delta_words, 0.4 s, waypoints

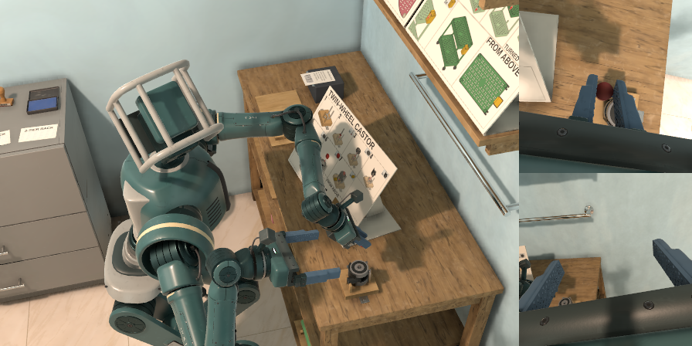R 75 1009 830, 95 17 26, 29 -13 -95, 110. L 210 1304 1115, 62 77 13, 20 0 -98, 21. Base. Camera 1436, -4 68 73, 100 5 0

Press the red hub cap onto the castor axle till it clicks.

R right 0 tipaway 0 L right 8 down 24 near 40 tipaway 0 close 21 B500500500
